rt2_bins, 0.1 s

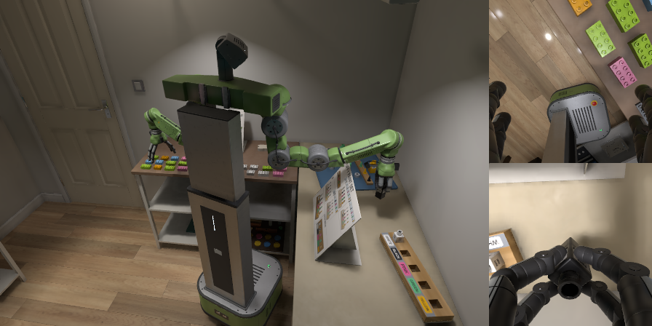R 271 -652 188, 2 -3 -100, 94 34 0, 6, tips 19 -11 146, 18 11 146, -18 11 146, -18 -12 146. L 78 543 165, 0 0 -100, 96 -30 0, 126, tips 18 74 147, 18 -74 147, -18 -74 147, -18 74 147. Base. Camera -980 -699 1061, 71 45 -54, 50 -86 -5

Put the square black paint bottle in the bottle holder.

0 109 115 128 128 128 112 255 128 128 128 128 128 128 128 128 128 128 128 128 128 128 128 128 128 128 0 128 128 128 128 128 128 128 128 128 128 128 128 128 128 128
